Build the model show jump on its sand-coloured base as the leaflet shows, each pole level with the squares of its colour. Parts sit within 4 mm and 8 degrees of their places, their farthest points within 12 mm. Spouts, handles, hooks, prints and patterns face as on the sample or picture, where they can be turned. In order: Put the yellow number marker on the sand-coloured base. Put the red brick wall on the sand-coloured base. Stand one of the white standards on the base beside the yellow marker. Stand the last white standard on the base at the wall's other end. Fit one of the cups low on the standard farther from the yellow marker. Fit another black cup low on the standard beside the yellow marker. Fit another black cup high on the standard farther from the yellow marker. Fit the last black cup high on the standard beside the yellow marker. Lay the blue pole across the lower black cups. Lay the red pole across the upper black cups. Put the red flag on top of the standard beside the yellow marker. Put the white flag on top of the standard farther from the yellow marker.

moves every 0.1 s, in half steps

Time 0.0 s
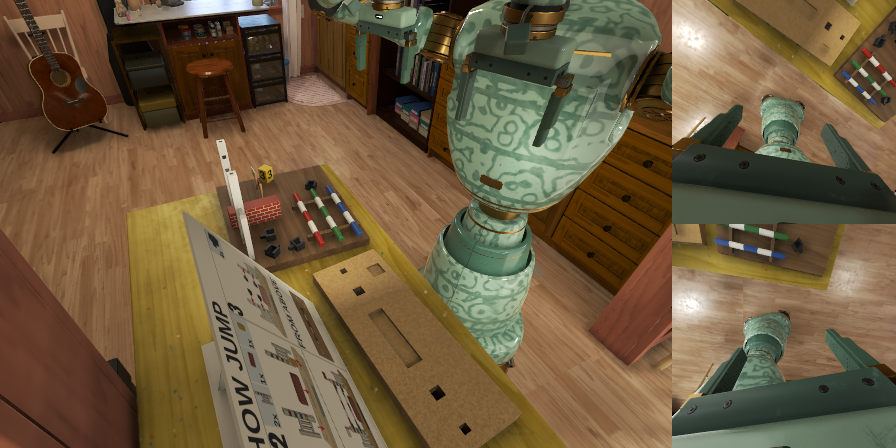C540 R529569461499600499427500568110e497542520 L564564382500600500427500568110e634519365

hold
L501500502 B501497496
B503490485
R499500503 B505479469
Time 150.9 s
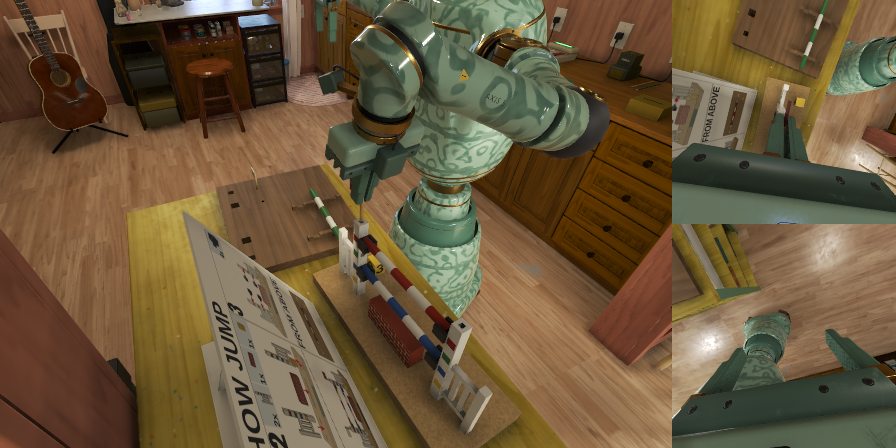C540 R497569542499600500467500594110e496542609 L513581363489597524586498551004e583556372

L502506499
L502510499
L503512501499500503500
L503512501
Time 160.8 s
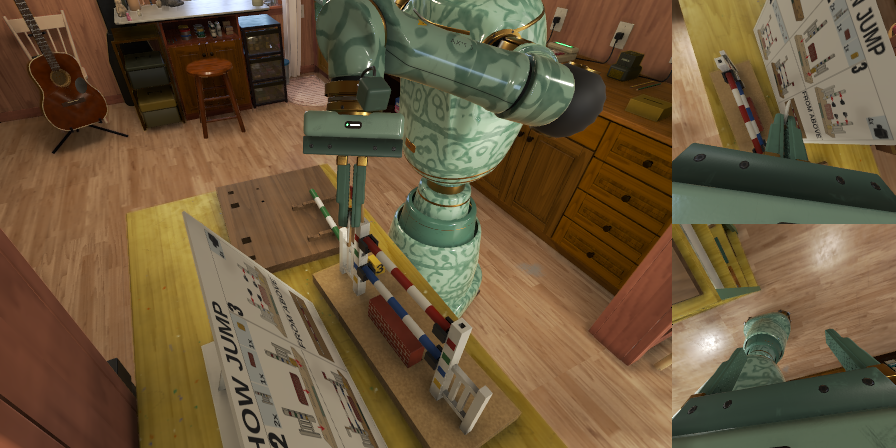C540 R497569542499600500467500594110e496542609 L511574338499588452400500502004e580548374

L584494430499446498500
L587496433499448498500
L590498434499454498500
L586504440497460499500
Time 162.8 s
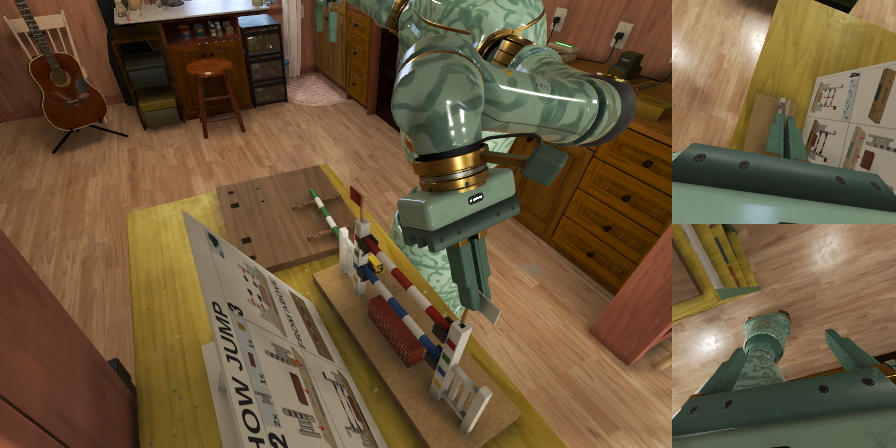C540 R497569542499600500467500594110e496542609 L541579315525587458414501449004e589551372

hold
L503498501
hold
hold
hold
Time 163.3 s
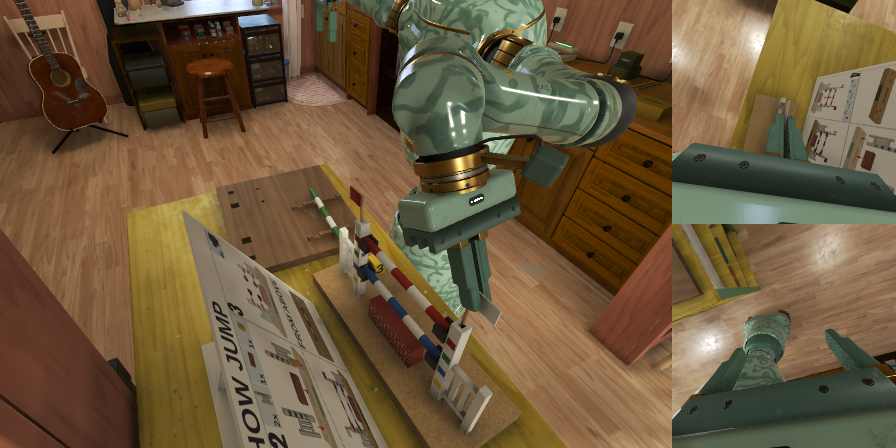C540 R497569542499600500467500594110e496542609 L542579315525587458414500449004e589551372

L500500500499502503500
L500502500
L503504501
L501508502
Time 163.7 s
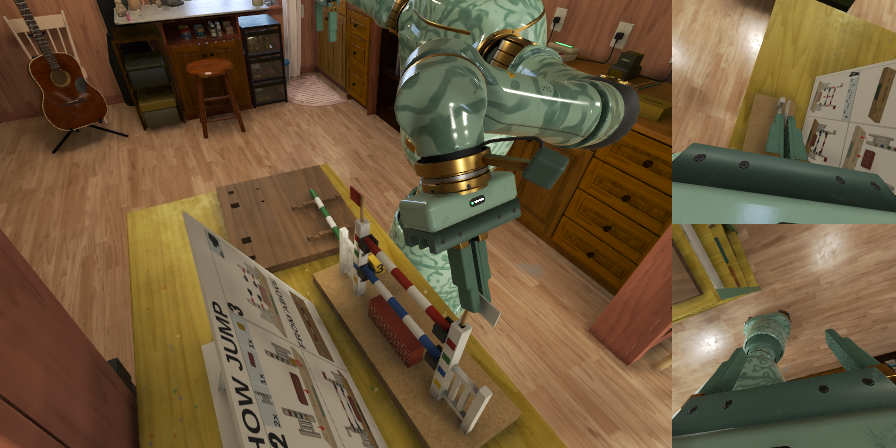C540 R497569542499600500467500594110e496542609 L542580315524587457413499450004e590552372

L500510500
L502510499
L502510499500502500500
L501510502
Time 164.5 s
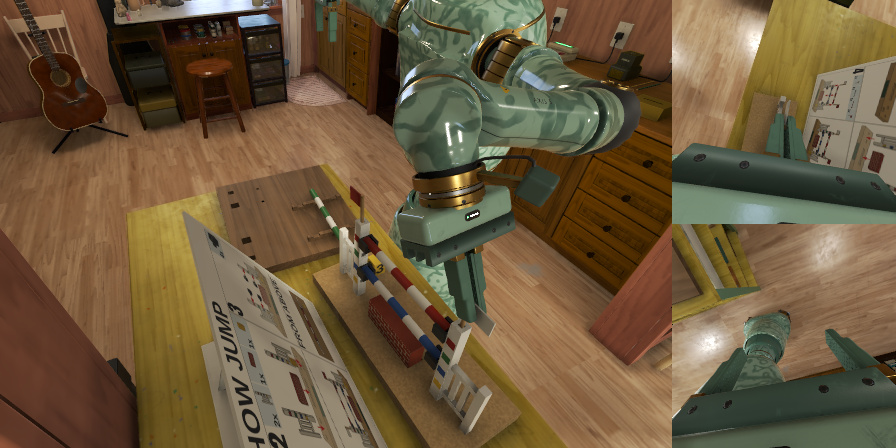C540 R497569542499600500467500594110e496542609 L542584315524587456413499451004e591553371

L503510501
L500500500500500500500
L501500497502500499500
hold
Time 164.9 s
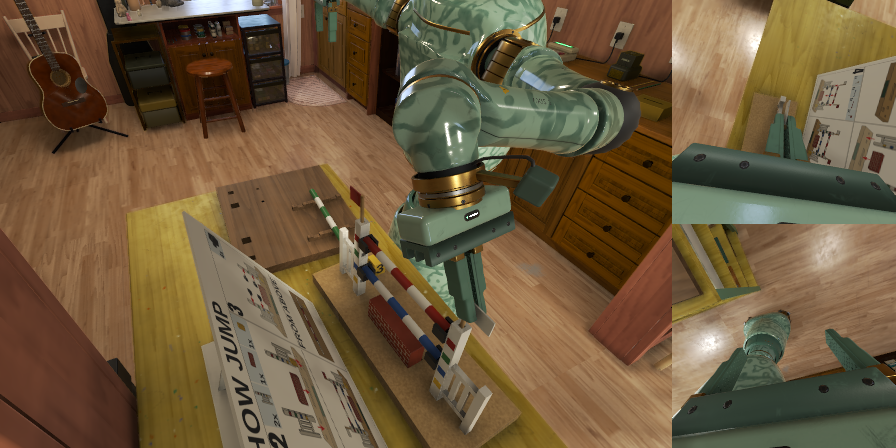C540 R497569542499600500467500594110e496542609 L542584315524587457413500451004e591553371

hold
hold
hold
L500500500501500502516
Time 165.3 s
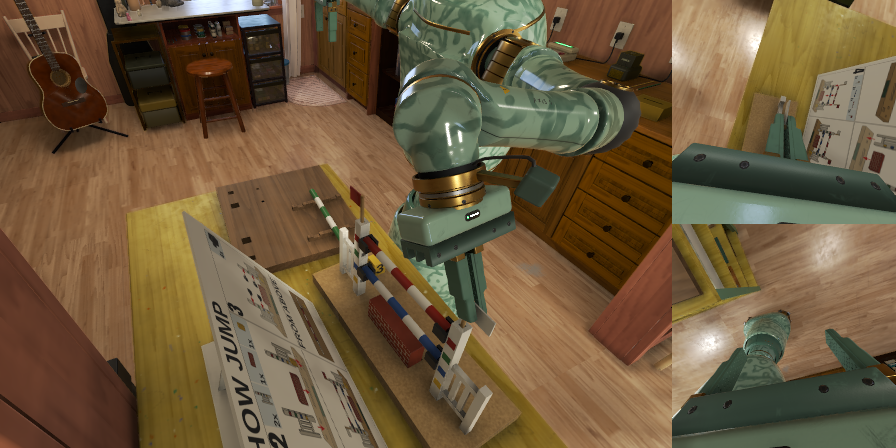C540 R497569542499600500467500594110e496542609 L542584315524587457413500451004e591553371

hold
hold
hold
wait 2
L499486507
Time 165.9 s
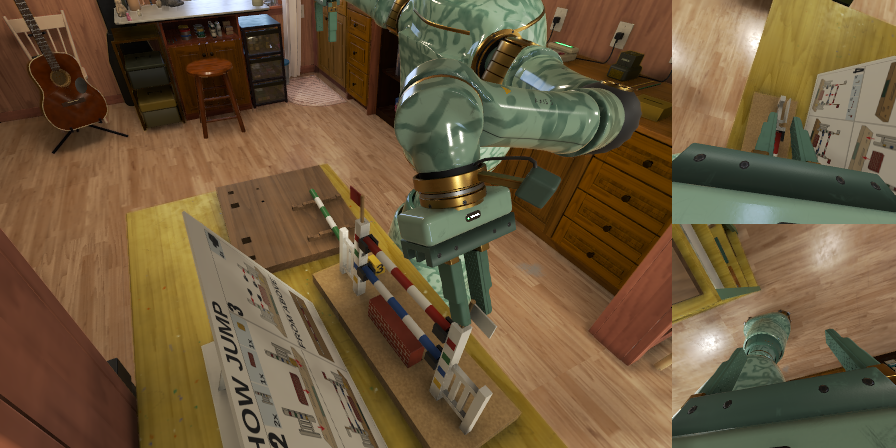C540 R497569542499600500467500594110e496542609 L542584315524587457413499451020e591553371

L494470516
L484450524
L475436528
L464424528
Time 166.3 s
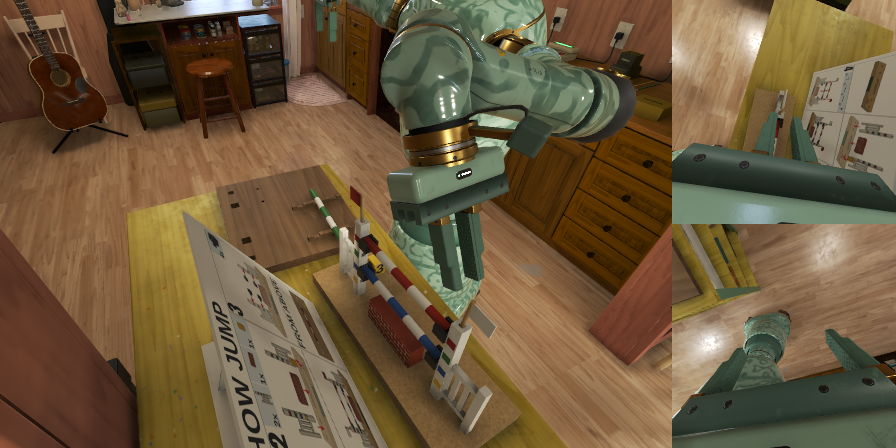C540 R497569542499600500467500594110e496542609 L538573320523587457413499451020e588550372

L453422528e448442520
L451428523e444436526
L458436518e444440528
L466452512e457454527
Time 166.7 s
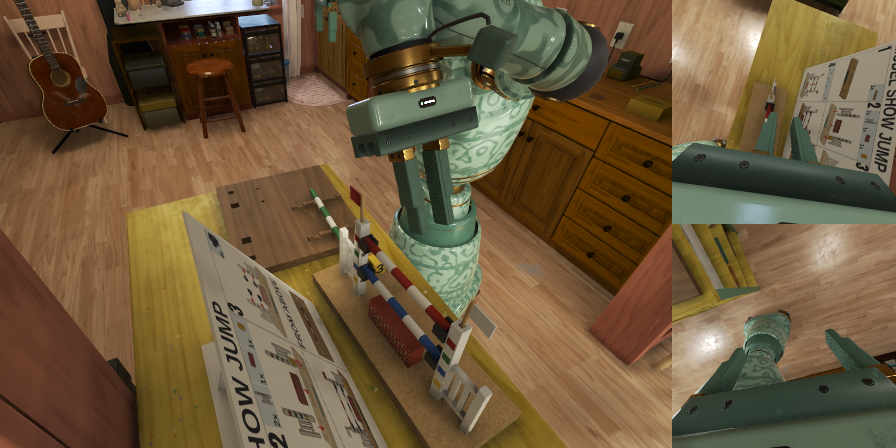C540 R497569542499600500467500594110e496542609 L529560324524587457413499451020e577538377

L477466507
L489482505
hold
hold
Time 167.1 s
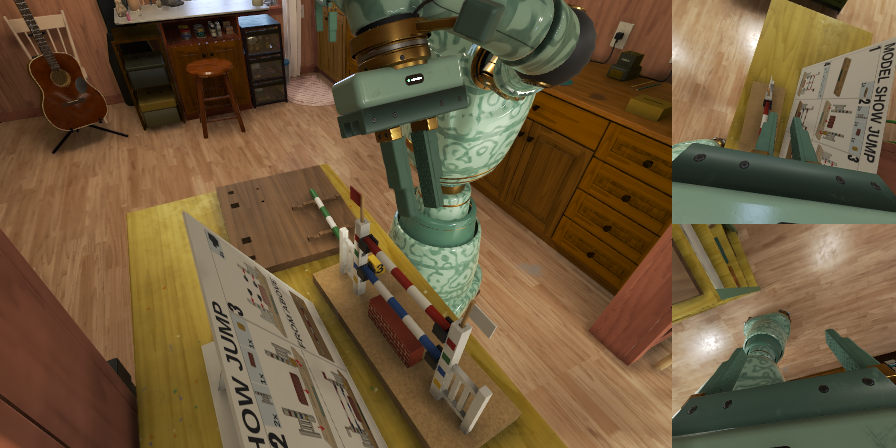C540 R497569542499600500467500594110e496542609 L526556325523587457413499451020e573534380

hold
hold
hold
hold
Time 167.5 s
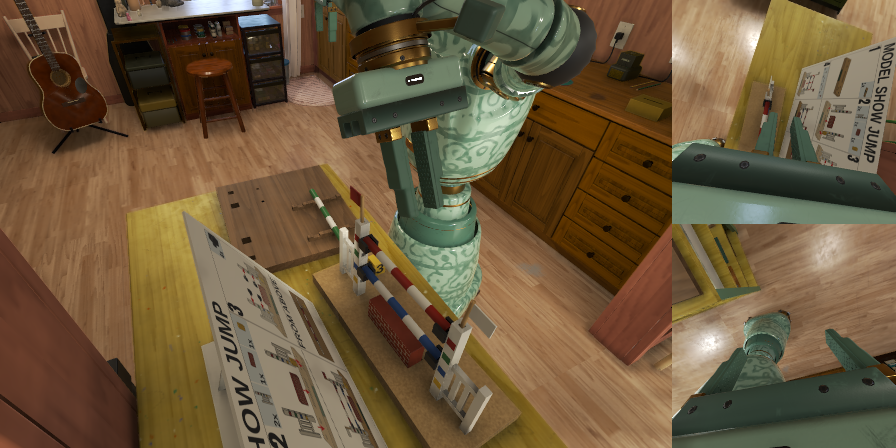C540 R497569542499600500467500594110e496542609 L526556325523587457413499451020e573534380

hold
hold
hold
hold
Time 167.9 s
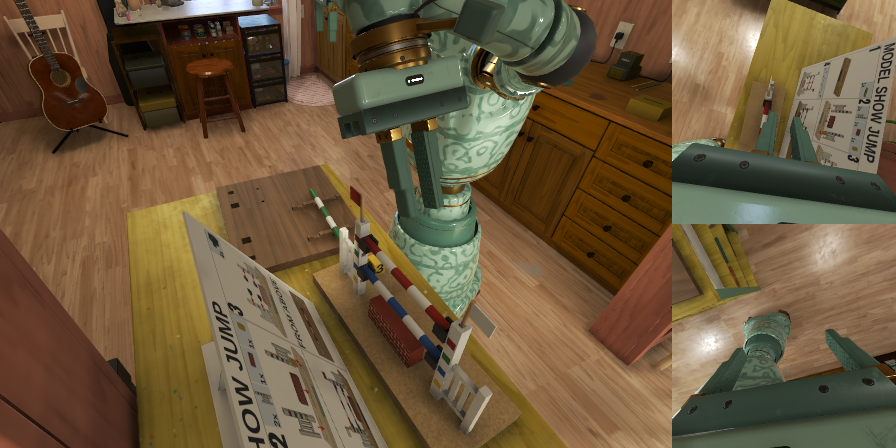C540 R497569542499600500467500594110e496542609 L526556325523587457413499451020e573534380

done
